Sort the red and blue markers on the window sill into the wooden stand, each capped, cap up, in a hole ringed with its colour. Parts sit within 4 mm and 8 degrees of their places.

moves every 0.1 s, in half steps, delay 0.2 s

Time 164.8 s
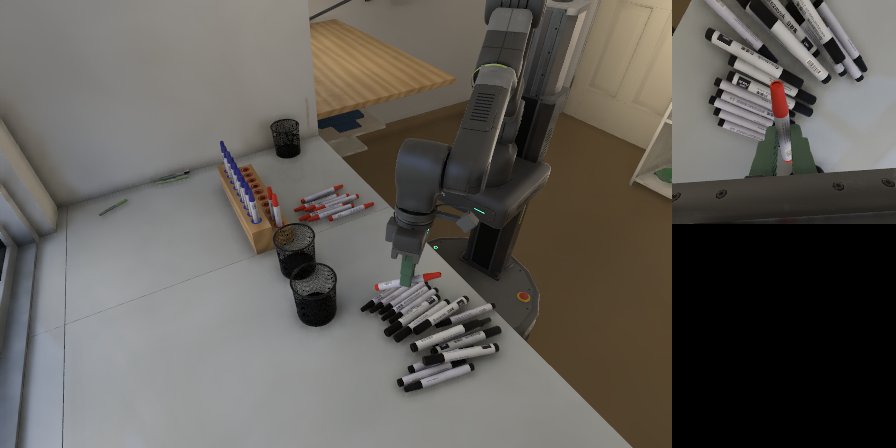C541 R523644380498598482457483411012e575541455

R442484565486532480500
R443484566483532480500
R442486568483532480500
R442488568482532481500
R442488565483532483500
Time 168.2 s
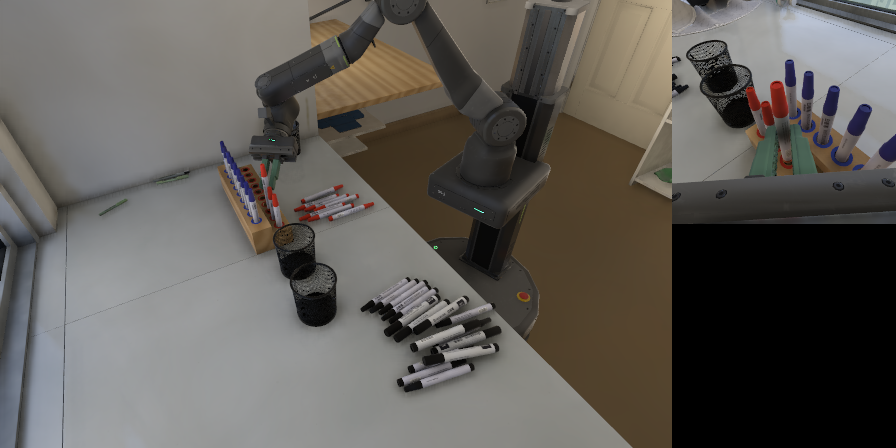C541 R451640449486550415401500517012e533550500

R503508500
R503510500
R503510500
R503510500
R503508500
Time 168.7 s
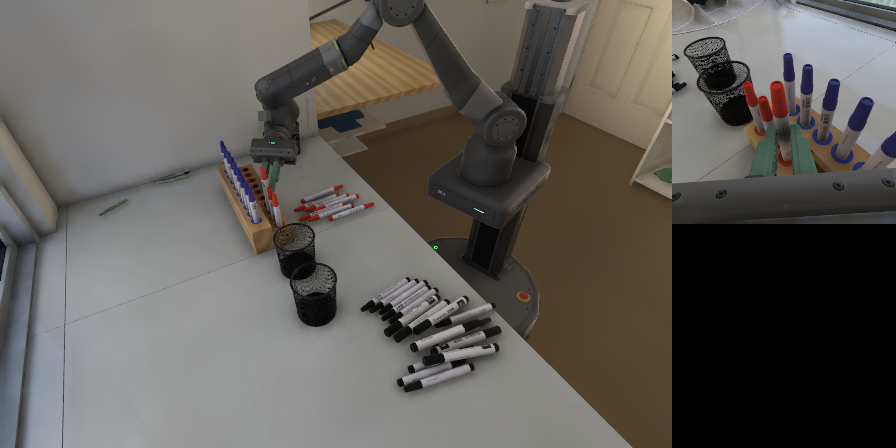C541 R451643449486550415401501517012e531552500

R503508500
R503510500
R503510500
R503508500
R503508500
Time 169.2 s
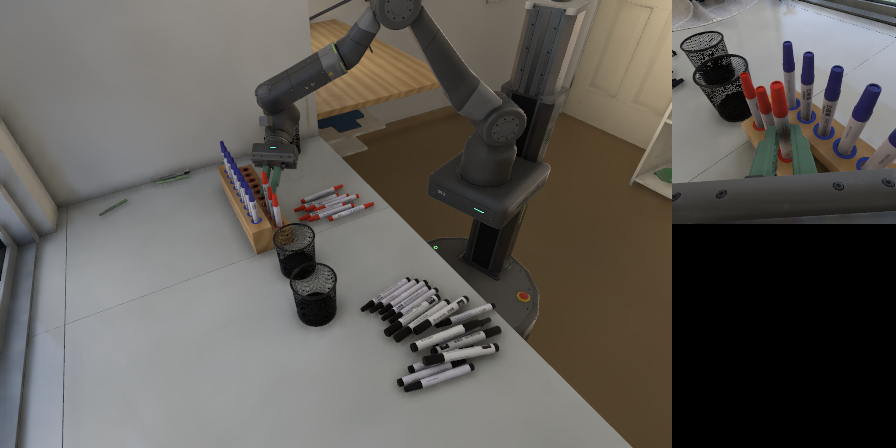C541 R451646449486550415401501517012e530553500

R503510500
R503510500
R503510500
R503508500
R503508500
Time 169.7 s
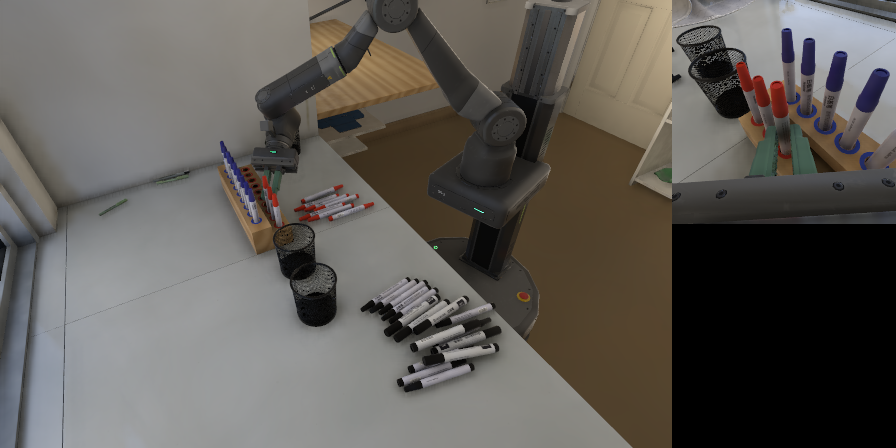C541 R451649449486550415401500517012e529554500

R503508500
R503506500
hold
hold
R502498499500500500510
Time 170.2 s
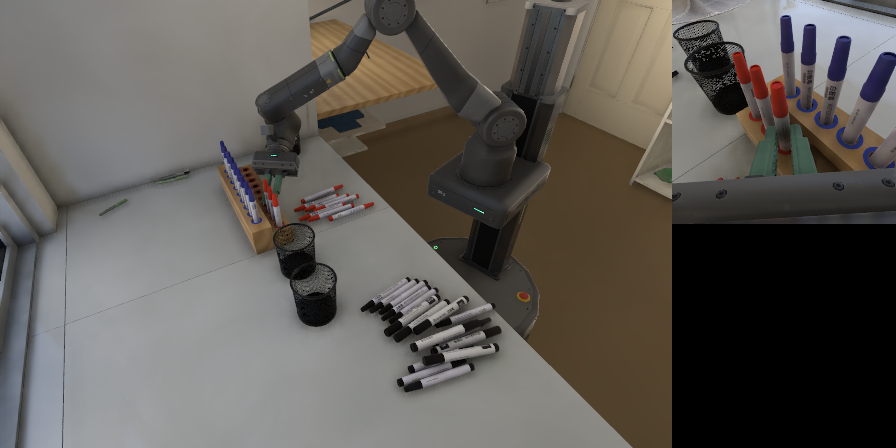C541 R451651449486550415401500517012e527555500

R502498499500500500508
hold
hold
hold
hold
hold
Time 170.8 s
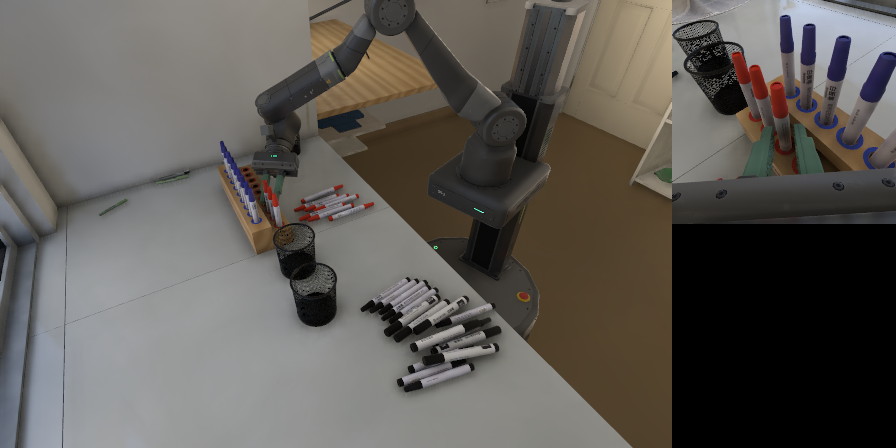C541 R451651449486550415401501517020e527556500

hold
R506486513
R509472526501500502500
R514470532512500508500
R519478531521498516500
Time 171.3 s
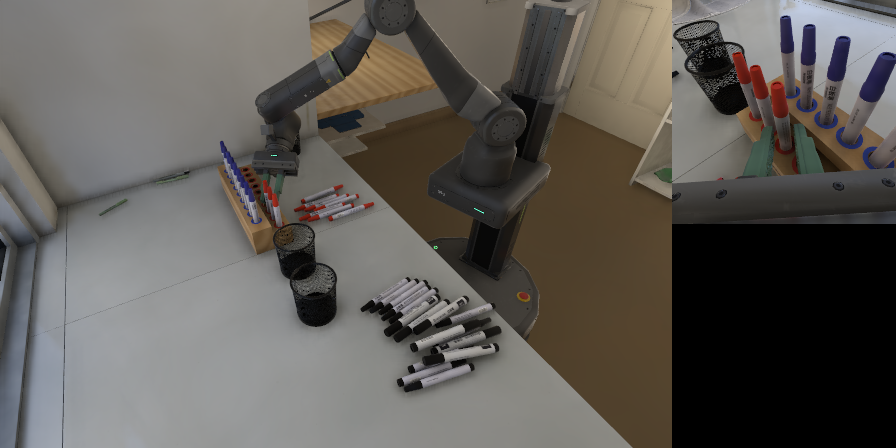C541 R452649451486550415401500517020e529554501

R522484526528494521500
R522490523532492523500
R524494519533490524500
R524496519535488526500
R524498519533486524500
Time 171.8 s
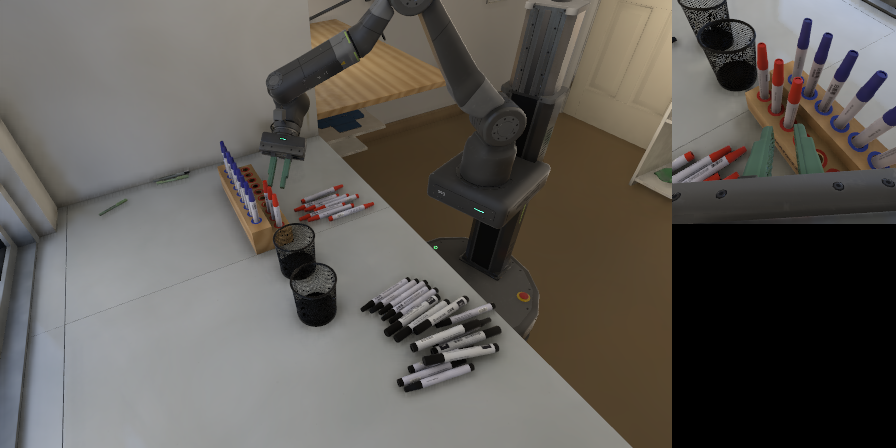C541 R457645459479568430403478508020e541543500

R523498517531484524500
R523498517531484524500
R523498517533484524500
R523498515532482523500
R523500515529480522500
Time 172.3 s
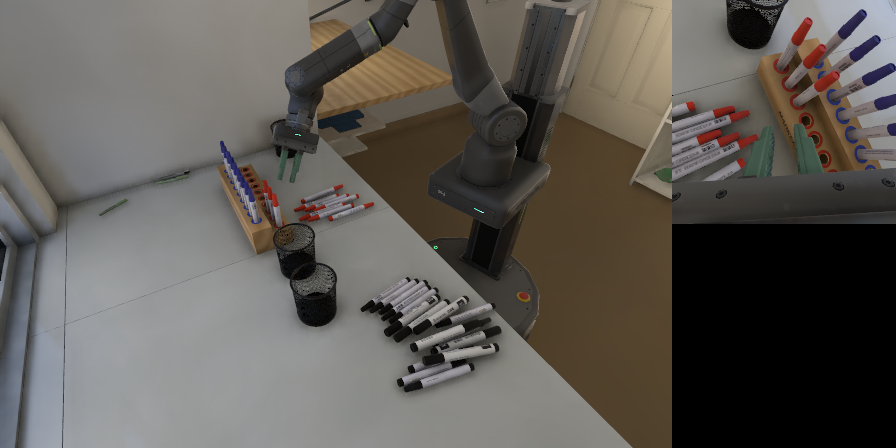C541 R462645464471580447410458486020e552537496

R521500516529478522500
R523500515529478522500
R523500515529478522500
R523502515528476521500
R521502516528476521500
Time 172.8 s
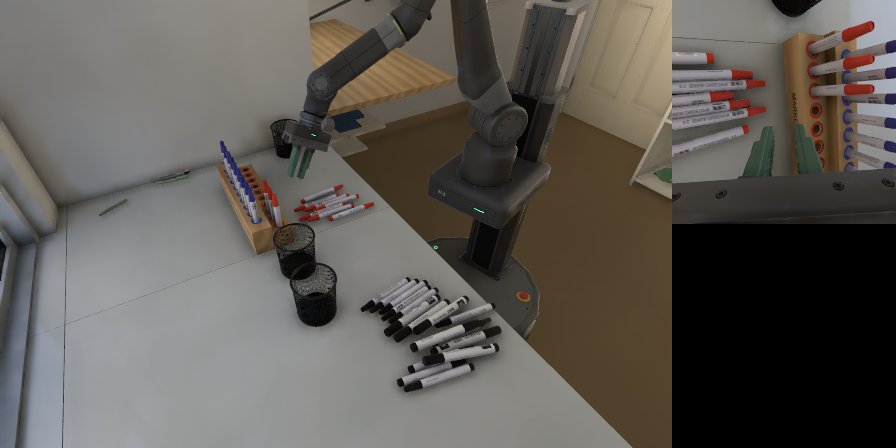C541 R468645468462585464427449456020e561533494

R523502515527474519500
R523502515527472519500
R521504516527472519500
R523504515524472519500
R523504515524472519500
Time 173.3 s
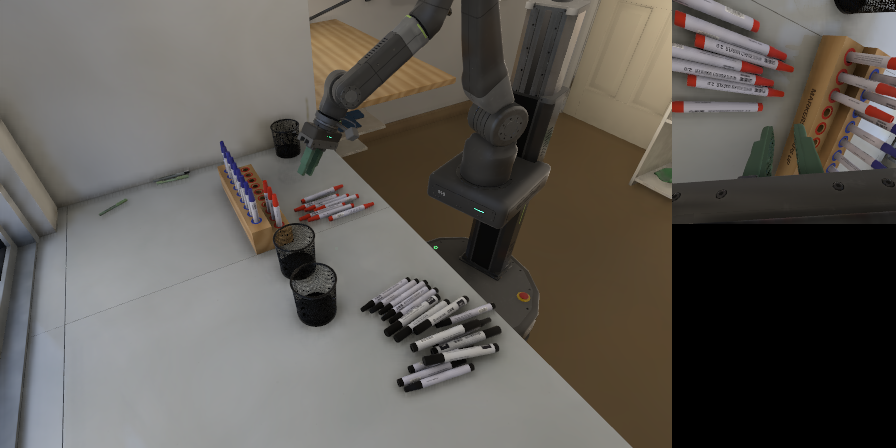C541 R474646472453585476452452426020e567530493

R523504515525470518500
R523504515524470516500
R521504516521468516500
R521506516521468516500
R523506517521468516500
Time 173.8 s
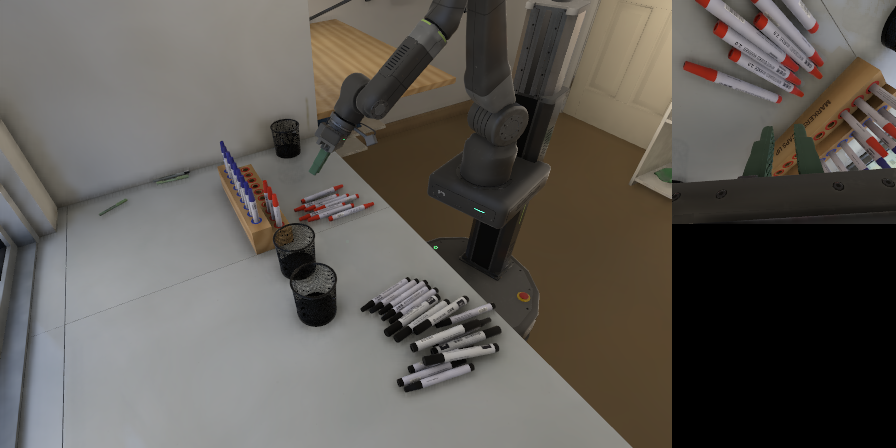C541 R480648476445581480483466407020e571529494

R524508516519466516500
R524508516519466516500
R524510516517464514500
R525512518516464513500
R525516518516464513500
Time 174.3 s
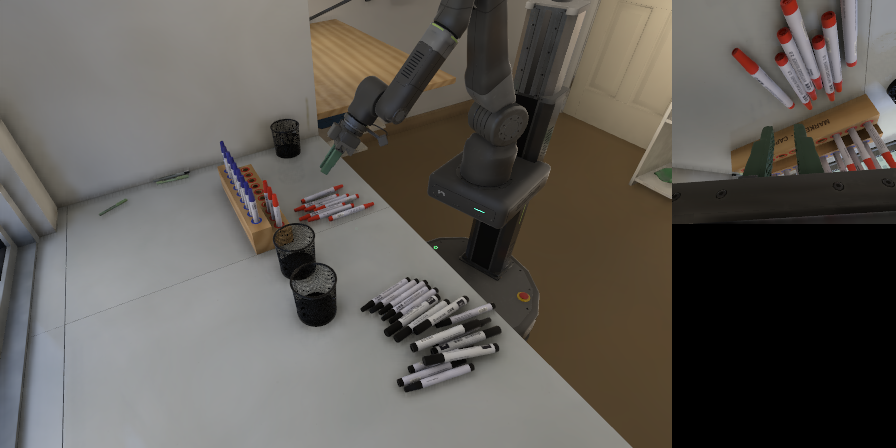C541 R485650481440577477519485403020e571528496

R523516515512466511500
R519518510509472508500
R512520508505480503500
R505520503503486500500
R501516502
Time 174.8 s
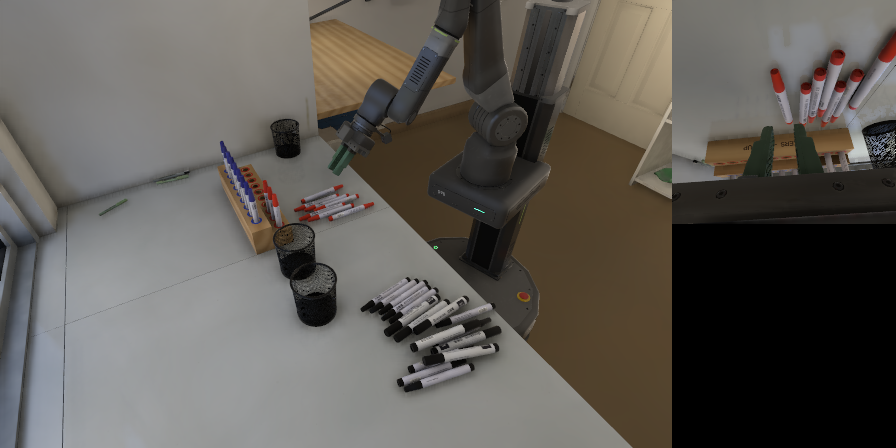C541 R491654485442574467548500412020e566530500

R500508497
R500502497
hold
hold
hold
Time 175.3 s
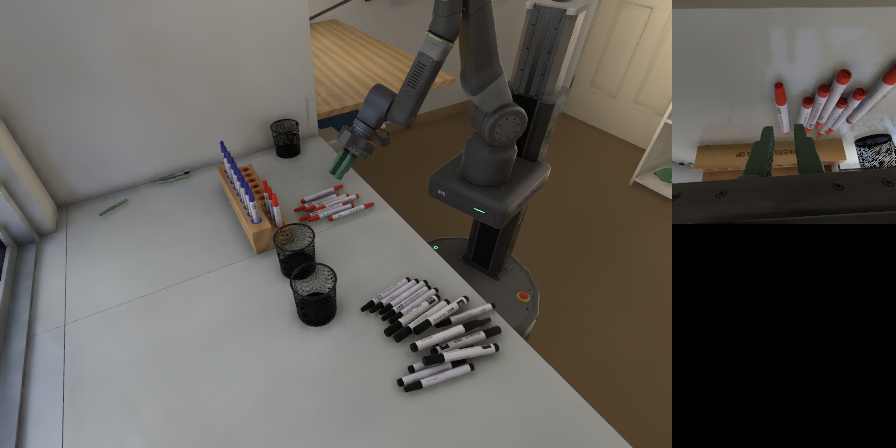C541 R491657485443575465552500415020e563531500

hold
R500500500
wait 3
R488512492
R474526485
R469534482498500501500
R472532482
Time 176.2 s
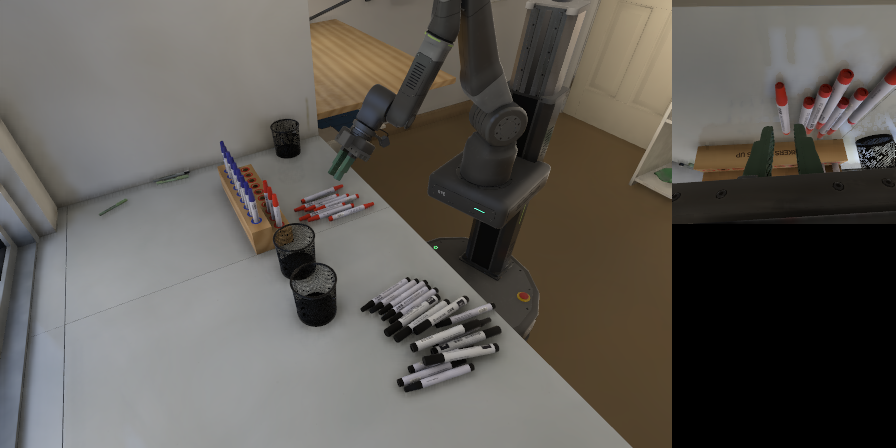C541 R489659484443575465552500415020e558533498

R481528487
R491520492
R497512497
R500504500
hold
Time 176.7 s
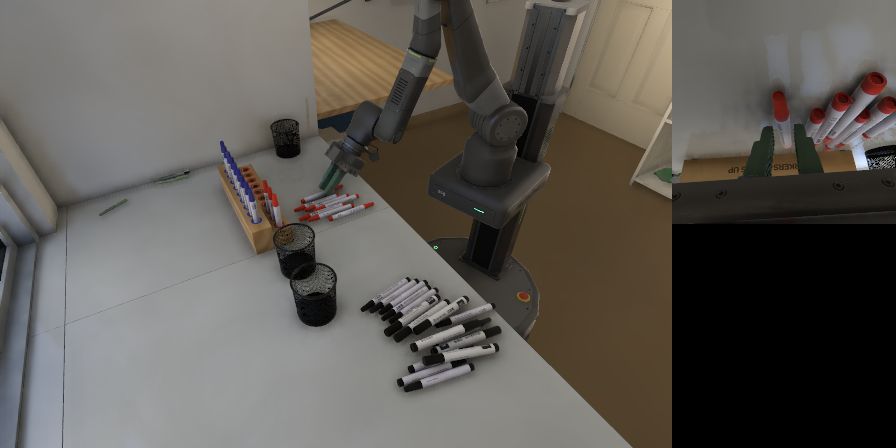C541 R483667480443574465552500415020e549539494

hold
R502500499500500500480
hold
hold
hold
hold
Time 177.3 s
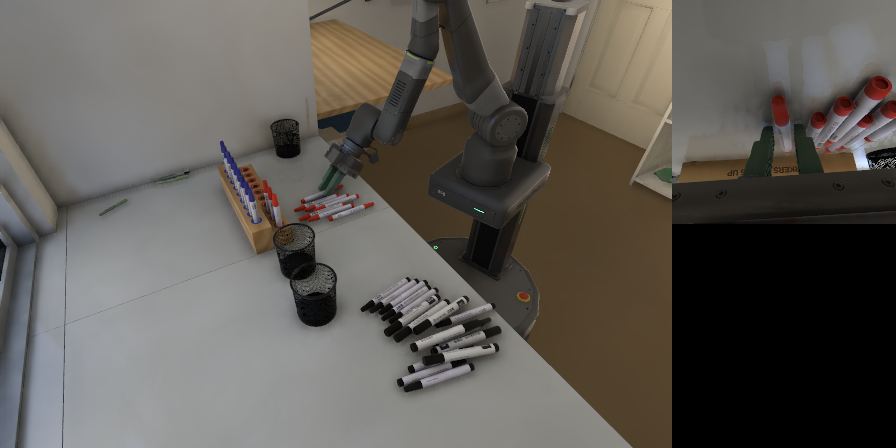C541 R483668480443574465552500415013e549539494

hold
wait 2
R503480500
R502460499500502500500
R500448494496512498500
R496448485492524496500
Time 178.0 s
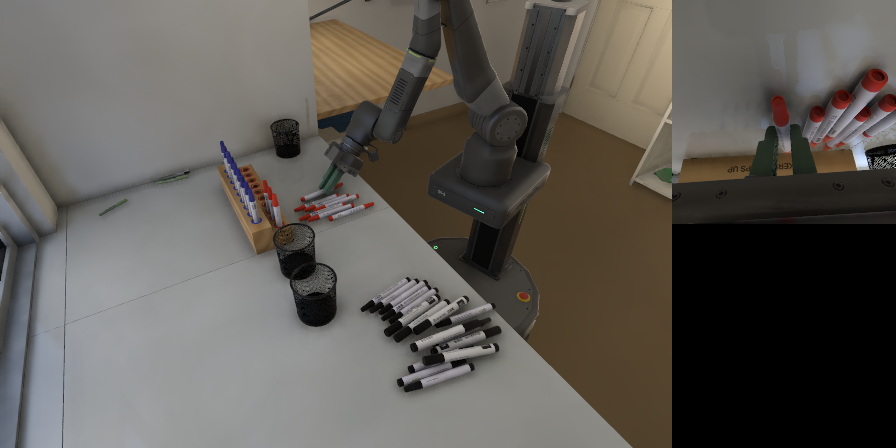C541 R483664480443574465552500414012e553537495

R493456480488534492500
R491464477484536487500
R488470476483536486500
R488474479483536486500
R489478478481536484500
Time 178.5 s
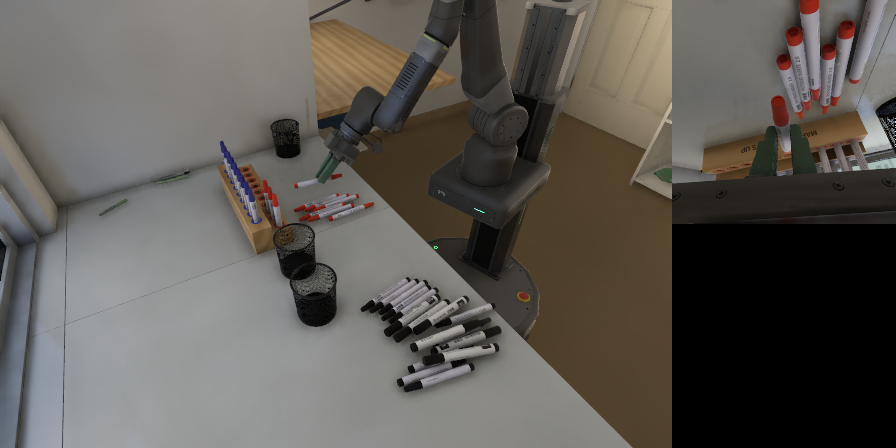C541 R480652474440576474519483403012e565531493

R488480479479534484500
R486480480479534484500
R486482480479532484500
R486482480477532483500
R487482482477532483500
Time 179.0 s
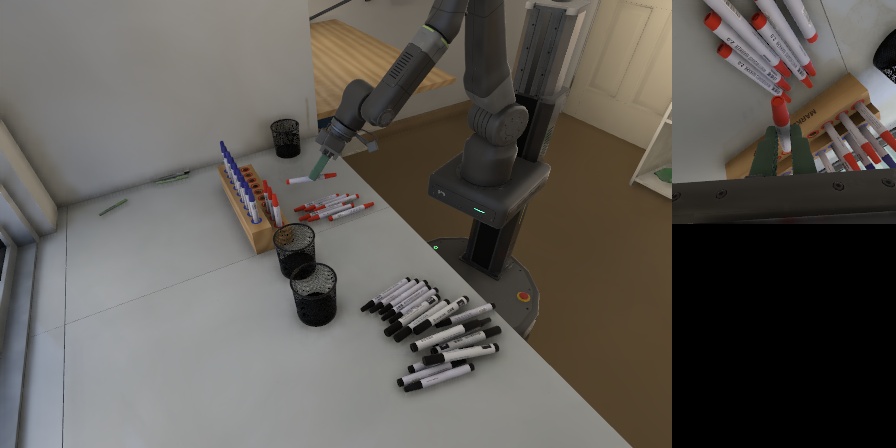C541 R477647469444580477487465407012e569530491

R486482483477530483500
R484484485476530481500
R483484486476530481500
R483482486476530481500
R483482486475528479500
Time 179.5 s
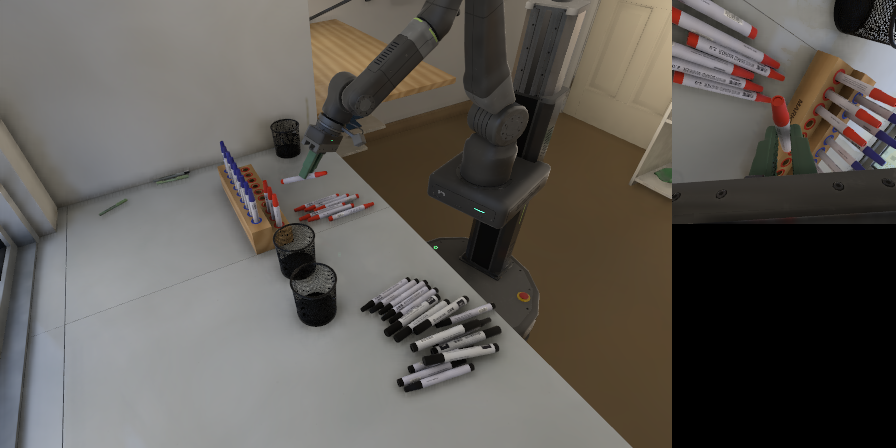C541 R472643464452584474454451426012e567530491

R481484487475528479500
R480486488475526479500
R481486490475526479500
R481486490473526478500
R479486491475524477500
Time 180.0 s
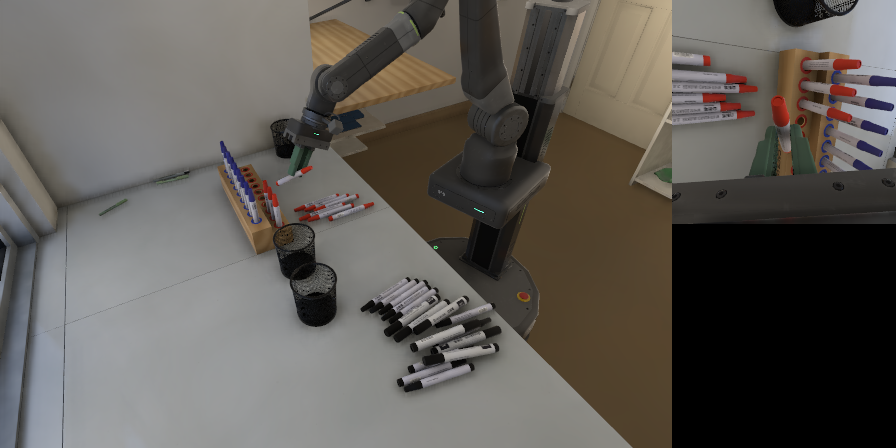C541 R466639461461585465427448455012e563532492

R479488494474524475500
R481488493472524476500
R479488494472522476500
R479490494474520475500
R478492495472520474500
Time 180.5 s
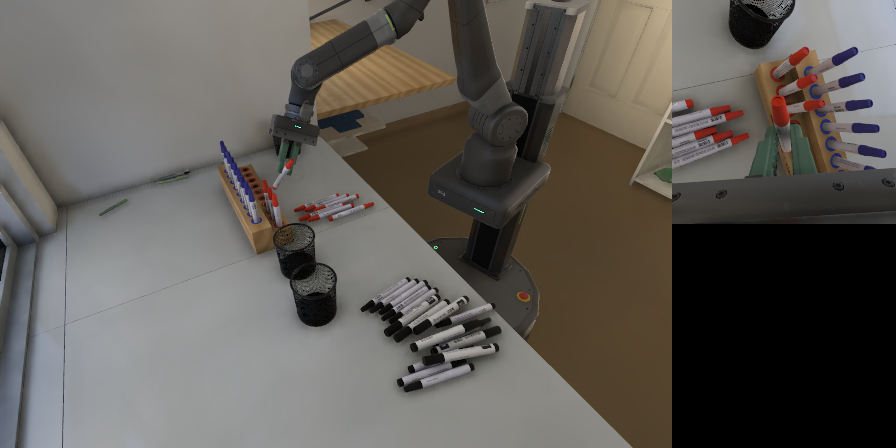C541 R459635458472582450408462489012e555536494

R476494494472518474500
R475496495471516472500
R476498497471516472500
R476502497475512477500
R481506496480508480500
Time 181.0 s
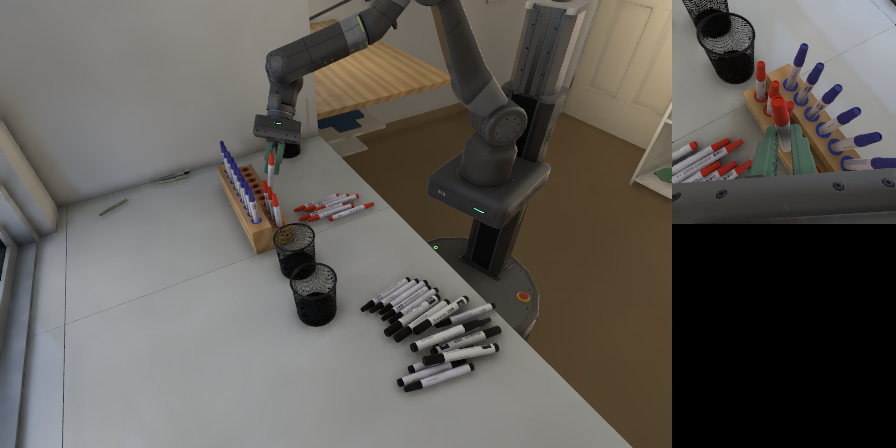C541 R452635457483572433401488512012e543542497

R485510494486506483500
R489514496491504489500
R496512498
R502508499
hold
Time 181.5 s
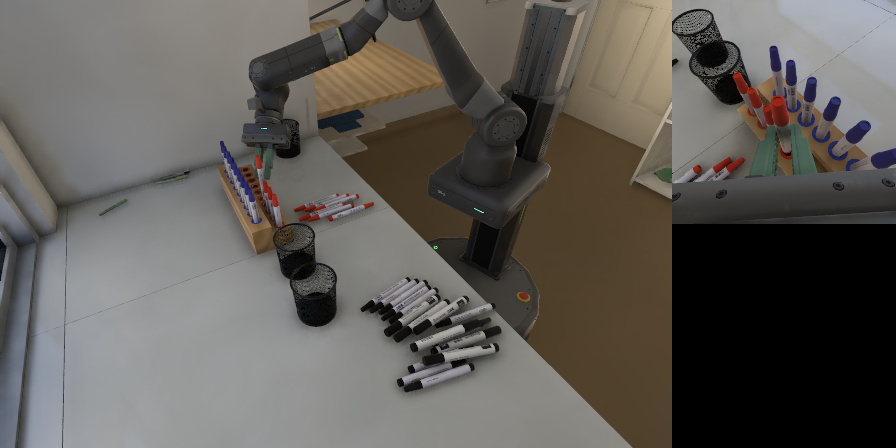C541 R448638456488567427401501516012e535549498

R503500500
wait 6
R504498502
R503500503
R501502502
R501506502
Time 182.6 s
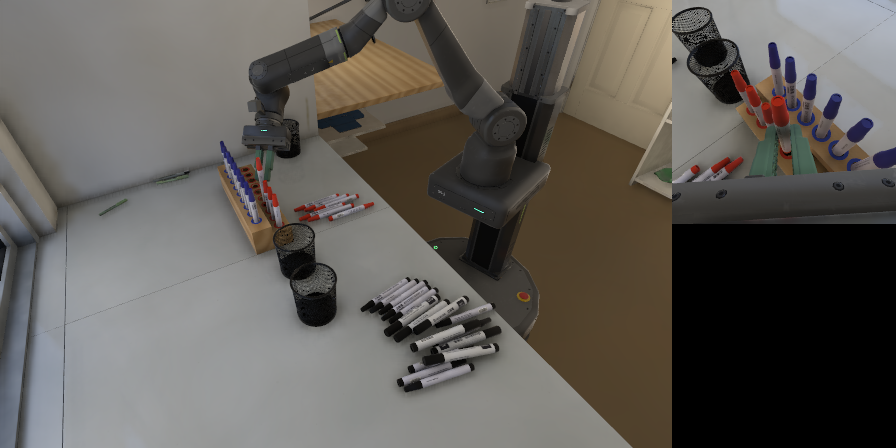C541 R448639456488567427401500516012e535549499

R503510500
R503510500
R503510500
R503508500
R503508500
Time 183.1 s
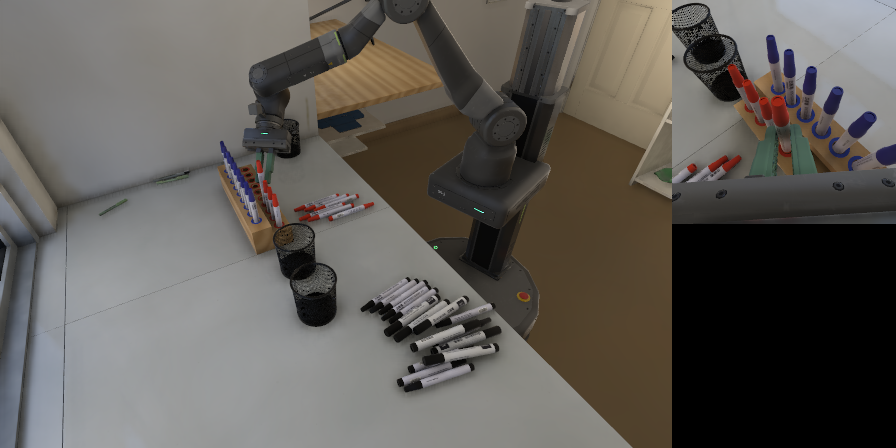C541 R448642456488567427401500516012e533550498

R503508500
R503510500
R503510500
R503508500
R503508500
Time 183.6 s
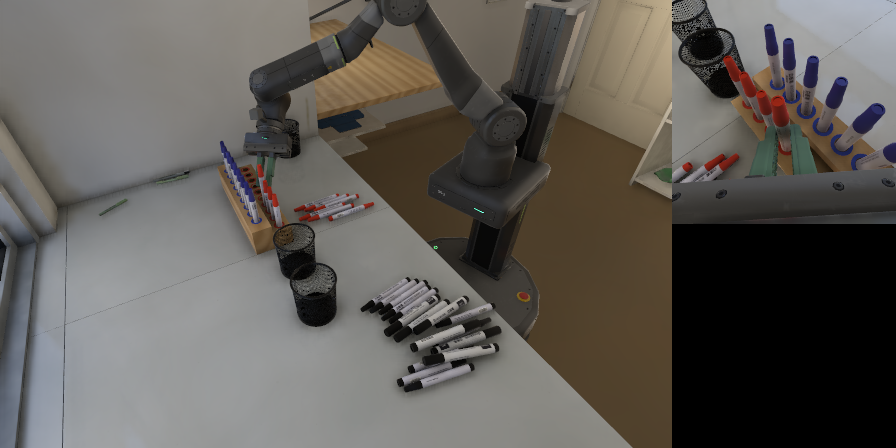C541 R448645456488567427401500516012e532551498

R503510500
R503510500
R503508500
R503508500
R503510500
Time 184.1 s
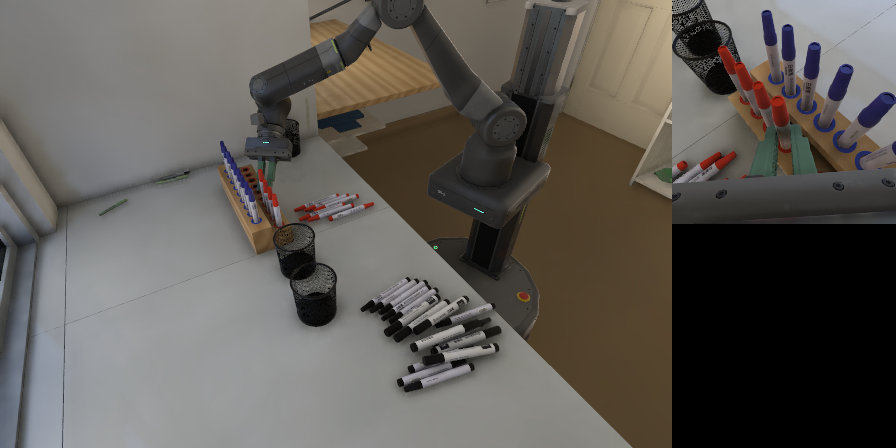C541 R448648456488567427401500516012e531552498

R503510500
R503506500
hold
hold
R503498500500500500510
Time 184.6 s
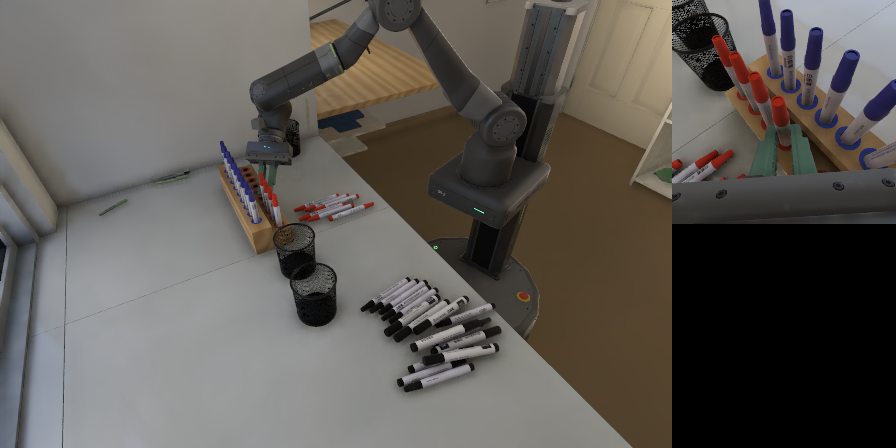C541 R448650456488567427401500516012e530553498

R503498500500500500508
hold
hold
hold
hold
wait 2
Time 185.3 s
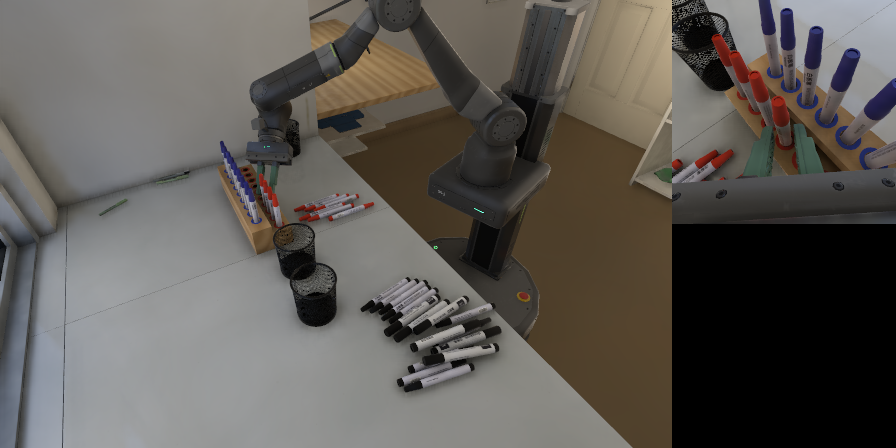C541 R448650456488567427401500516020e530553498

hold
R505482509
R507468520500502500500
R518466524504504492500
R528474521509506479500
